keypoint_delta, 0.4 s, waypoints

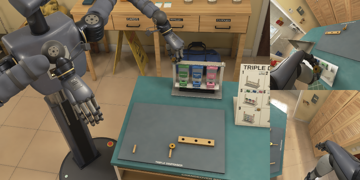R -235 678 623, 0 100 0, 64 0 -77, 96, tips 15 -12 123, 21 106 124, 4 106 125, -13 107 122, -28 104 102. L 96 909 1140, 0 100 1, -68 -1 74, 22, tips 14 -28 125, 24 -64 125, 7 -65 126, -10 -40 66, -21 -39 59. Base. Camera 1123, -8 70 71, 99 12 0

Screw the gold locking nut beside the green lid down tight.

R500500501 L500501501520499492482499506t502489498i499506499m499506497r500500495l501500497
